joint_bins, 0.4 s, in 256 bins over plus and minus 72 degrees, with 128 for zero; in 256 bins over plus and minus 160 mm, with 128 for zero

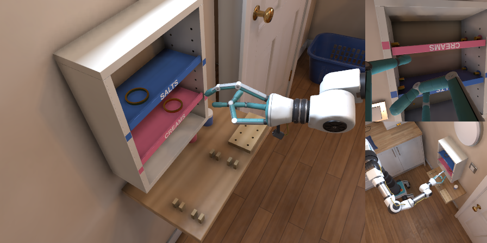R joints 14 73 -40 94 -125 -15 138, 644 -353 249, 93 34 -14, -20 80 56, 70, tips 0 -40 200, -38 -22 123, -35 20 200. Torso joints 434. Base. Camera 326 82 759, 49 -49 -72, -77 -62 -10

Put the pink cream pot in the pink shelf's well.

171 130 85 116 73 132 152 103 128 128 128 128 128 128 128 128 128 128 128 128 128
